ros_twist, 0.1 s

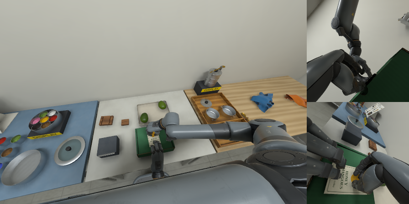R 389 -58 98, -1 -3 -100, 36 93 -3, 11, tips 16 33 123, 25 60 124, 6 59 124, -13 40 67. L 311 -61 114, 89 8 -46, -46 17 -87, 23, tips 16 -24 123, 25 -63 125, 6 -63 124, -13 -40 66. Base. Camera 124 -13 771, 62 -11 -77, -17 -98 0

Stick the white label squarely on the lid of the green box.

right_twist: {linear: {x: 0.000, y: 0.000, z: 0.000}, angular: {x: 0.00, y: 0.00, z: 0.00}}
right_gripper: {position: 0.016}
right_thumb: {thumb_x: 0.000, thumb_y: 0.000, thumb_z: 0.000}
right_index: {index_x: 0.000, index_y: 0.000, index_z: 0.000}
right_middle: {middle_x: 0.000, middle_y: 0.000, middle_z: 0.000}
right_ring: {ring_x: 0.000, ring_y: 0.000, ring_z: 0.000}
left_twist: {linear: {x: 0.000, y: 0.000, z: 0.000}, angular: {x: 0.00, y: 0.00, z: 0.00}}
left_gripper: {position: 0.021}
left_thumb: {thumb_x: 0.012, thumb_y: -0.021, thumb_z: 0.001}
left_index: {index_x: 0.000, index_y: 0.000, index_z: 0.000}
left_middle: {middle_x: 0.000, middle_y: 0.000, middle_z: 0.000}
left_ring: {ring_x: 0.000, ring_y: 0.000, ring_z: 0.000}
cmd_vel: {linear: {x: 0.000, y: 0.000}, angular: {z: 0.00}}
